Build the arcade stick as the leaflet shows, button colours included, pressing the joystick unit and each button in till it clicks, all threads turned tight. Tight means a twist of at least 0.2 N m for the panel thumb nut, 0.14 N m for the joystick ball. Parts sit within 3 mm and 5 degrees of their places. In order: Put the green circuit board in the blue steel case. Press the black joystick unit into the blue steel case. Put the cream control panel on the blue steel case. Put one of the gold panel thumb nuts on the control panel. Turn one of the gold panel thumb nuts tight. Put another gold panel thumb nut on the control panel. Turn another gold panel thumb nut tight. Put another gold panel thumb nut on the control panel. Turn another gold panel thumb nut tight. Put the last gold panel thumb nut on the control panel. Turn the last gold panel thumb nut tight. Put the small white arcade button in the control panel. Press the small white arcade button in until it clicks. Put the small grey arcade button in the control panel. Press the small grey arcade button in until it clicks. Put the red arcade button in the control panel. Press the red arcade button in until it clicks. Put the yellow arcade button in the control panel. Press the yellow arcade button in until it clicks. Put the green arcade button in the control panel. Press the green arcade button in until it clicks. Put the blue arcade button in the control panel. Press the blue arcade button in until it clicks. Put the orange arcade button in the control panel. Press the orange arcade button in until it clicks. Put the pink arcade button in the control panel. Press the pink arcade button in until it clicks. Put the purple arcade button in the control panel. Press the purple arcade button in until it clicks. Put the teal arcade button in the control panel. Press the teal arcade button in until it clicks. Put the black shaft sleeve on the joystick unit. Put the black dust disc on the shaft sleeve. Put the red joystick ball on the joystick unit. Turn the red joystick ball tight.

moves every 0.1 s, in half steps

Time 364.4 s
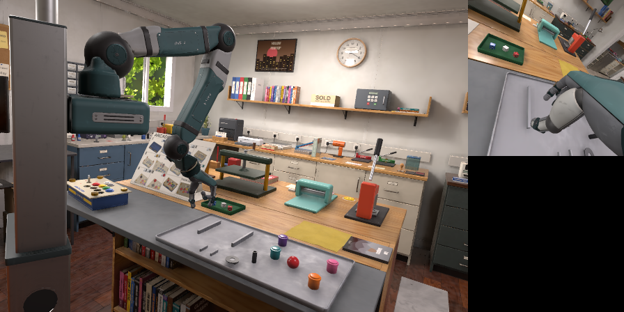C509 R481584504494599514589499545028t515517624i515577626m506543574e488451498

R584502423495530496500
R584502423494528498500
R582504422494528498500
R582502422494526498500
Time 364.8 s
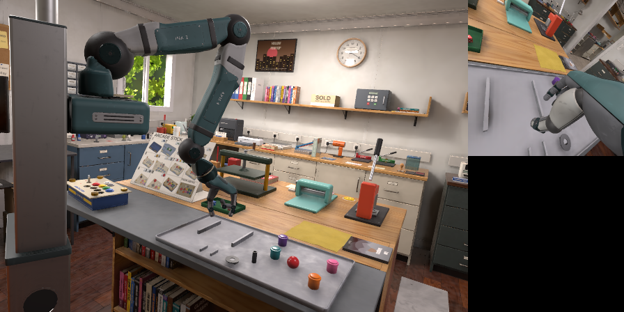C509 R501585486498599511598499522028t515517624i515577626m506543574e497448479

R582502422494524498500
R582502422494522498500
R581502424494520500500
R581502424496518501500
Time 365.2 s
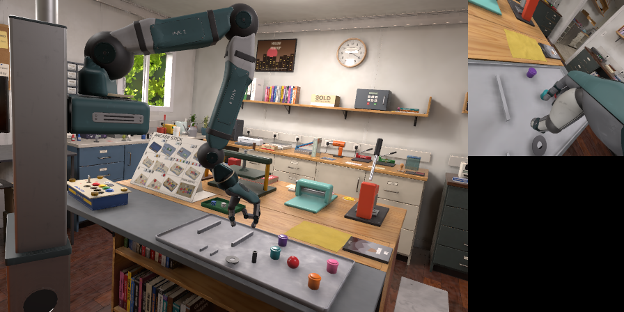C509 R517586473500600508600499507028t515517624i515577626m506543574e501446463

R579502424494516500500
R580502422494514498500
R580502422496514499500
R579502424496512501500
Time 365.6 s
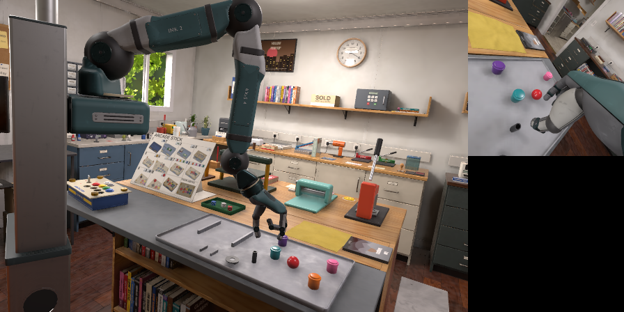C509 R536586455501600505600500494028t515517624i515577626m506543574e502446450

R579502424496510501500
R579504424496510501500
R576506427496508501500
R567514437496506499500
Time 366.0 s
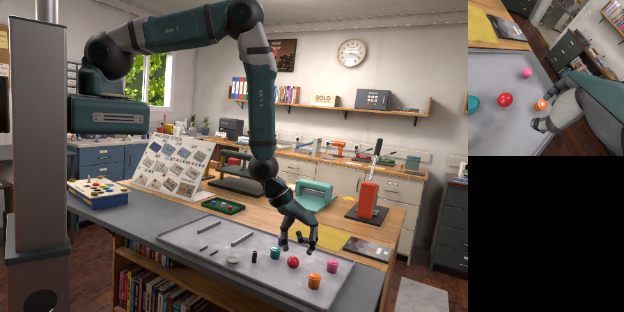C509 R552587441500600502599501487028t515517624i515577626m506543574e503449441

R553526449496504499500
R533536466498502499500
R516538482498502499500
R504524493
